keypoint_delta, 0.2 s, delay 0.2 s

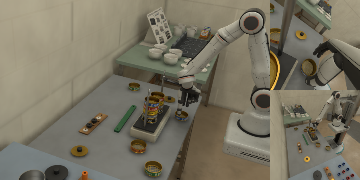R 363 874 1543, 1 100 -1, 43 0 90, 96, tips 21 8 177, 34 125 178, 9 125 178, -14 57 94, -31 56 85. Base. Camera 1688, 4 45 89, 100 -9 0

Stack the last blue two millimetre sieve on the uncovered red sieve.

R501511500497500498504499505t500499500i500500500m500500500r500500500l500501500
